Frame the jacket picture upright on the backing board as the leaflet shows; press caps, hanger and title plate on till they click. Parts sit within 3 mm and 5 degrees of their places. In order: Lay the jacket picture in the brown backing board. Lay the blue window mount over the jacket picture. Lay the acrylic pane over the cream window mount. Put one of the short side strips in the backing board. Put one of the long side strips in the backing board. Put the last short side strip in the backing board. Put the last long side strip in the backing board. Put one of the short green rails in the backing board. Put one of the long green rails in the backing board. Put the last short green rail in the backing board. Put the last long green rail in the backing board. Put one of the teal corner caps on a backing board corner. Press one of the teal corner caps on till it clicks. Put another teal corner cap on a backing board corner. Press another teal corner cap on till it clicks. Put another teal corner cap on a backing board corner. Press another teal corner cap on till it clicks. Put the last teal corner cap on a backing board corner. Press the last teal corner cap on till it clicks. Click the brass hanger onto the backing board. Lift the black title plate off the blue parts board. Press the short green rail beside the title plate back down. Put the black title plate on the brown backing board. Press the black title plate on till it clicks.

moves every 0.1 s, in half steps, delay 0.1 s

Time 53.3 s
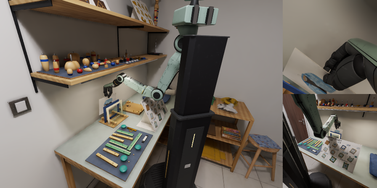C522 R422622538481598511415478548000t520546648i530564649m508562650r487549570e539597492

R562418464522502539500
R573420459520502531500
R588436473511512522500r500502499
R600460499499530511500
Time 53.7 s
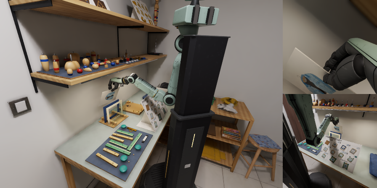C522 R435603531454585526427447543000t520546648i530564649m508562650r486550569e562603483

R606480524492546502500
R605494543488556502500
R602504554486562502500
R601510557486568502500
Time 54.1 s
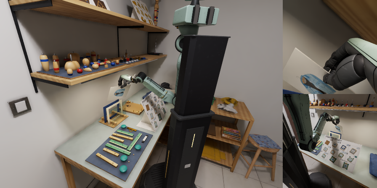C522 R458597536459584536447446565000t520546648i530564649m508562650r486552568e576603479

R600516559484572503500
R598524560482574503500
R580544551476576503500
R554568538468574506500
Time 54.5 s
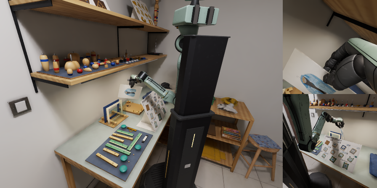C522 R481600549476588541490455589000t520546648i530564649m508562650r486552568e576603479

R518588526456564507500
R486600517441548512500
R473592521436532516500
R478572532439520519500
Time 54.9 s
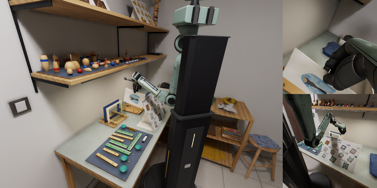C522 R486619554485597518535489593000t520546648i530564649m508562650r486552568e561603484

R484556543442512522500
R491538559450504520500
R496522575455500516500
R499512584460496512500
